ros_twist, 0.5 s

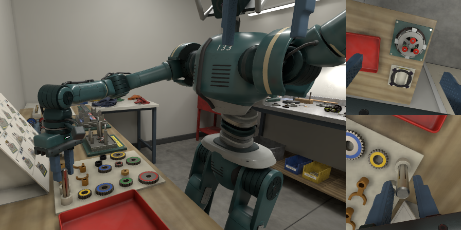R 554 -63 91, 0 0 -100, 77 64 0, 28. L 289 300 433, 0 0 -100, 0 100 0, 110. Base. Camera 564 515 379, -50 -83 -23, -86 51 3

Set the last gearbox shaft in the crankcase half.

right_twist: {linear: {x: 0.000, y: 0.000, z: -0.009}, angular: {x: 0.00, y: 0.00, z: 0.00}}
right_gripper: {position: 0.000}
left_twist: {linear: {x: 0.000, y: 0.000, z: 0.000}, angular: {x: 0.00, y: 0.00, z: 0.00}}
left_gripper: {position: 0.110}
cmd_vel: {linear: {x: 0.000, y: 0.000}, angular: {z: 0.000}}
